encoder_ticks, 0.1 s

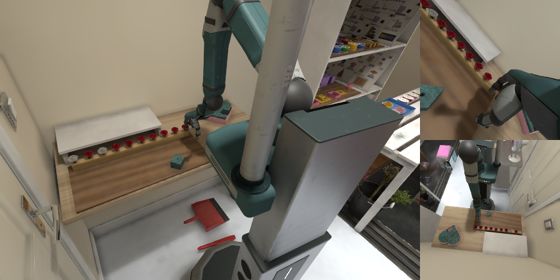R joints -14 45 136 -38 -2, 457 111 115, 0 -2 -100, 97 26 0, 40, tips 15 9 125, 15 84 125, 7 43 74. Torso joints 833. Base. Camera -331 417 734, 70 -36 -61, -41 -91 6
1893,2564,3592,1616,2027,40,15,9,125,15,84,125,7,43,74,833,0,0,2048

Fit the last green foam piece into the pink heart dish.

1805,2565,3621,1580,1926,40,15,9,125,15,85,125,7,43,74,833,0,0,2048
